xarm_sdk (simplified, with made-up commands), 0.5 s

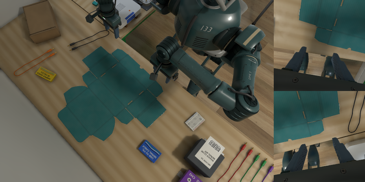R 361 -276 967, 0 1 -100, 0 -100 -1, 60. L 357 51 961, 0 0 -100, 1 -100 0, 60. Base. Camera 683 259 1725, -24 -28 -93, -73 69 -2
right.set_servo_cartesian([361.2, -276.4, 967.3, -179.5, -0.1, 0.0])
right.set_gripper_position(464)
left.set_servo_cartesian([357.1, 50.5, 961.0, -179.9, 0.2, 0.5])
left.set_gripper_position(465)
base.move(0.0, 0.0, 0.0)

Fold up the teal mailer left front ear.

right.set_servo_cartesian([381.4, -259.0, 948.3, -179.7, -1.0, 0.0])
left.set_servo_cartesian([358.7, 67.0, 938.7, -179.6, 0.1, 0.3])
left.set_gripper_position(400)
